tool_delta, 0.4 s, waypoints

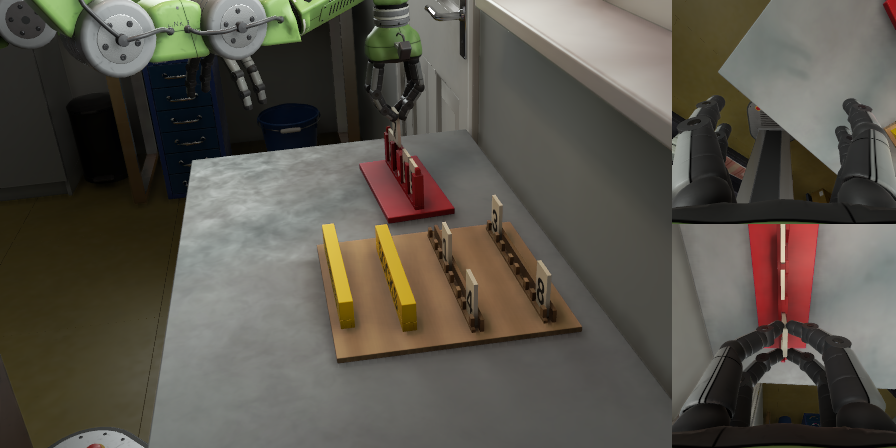R 71 445 1255, 0 100 -2, -98 0 -20, 0, tips 19 -6 147, 18 10 147, -18 9 146, -18 -7 146. L -236 416 1325, 0 100 0, 78 0 -62, 126, tips 18 74 147, 18 -74 147, -18 -74 147, -18 74 147. Base. Camera 1389, -4 47 88, 100 8 0

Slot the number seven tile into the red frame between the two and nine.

R500499517500500500500t500511495i500482492m500485493r500514494 L500500500500500500500 B500500500
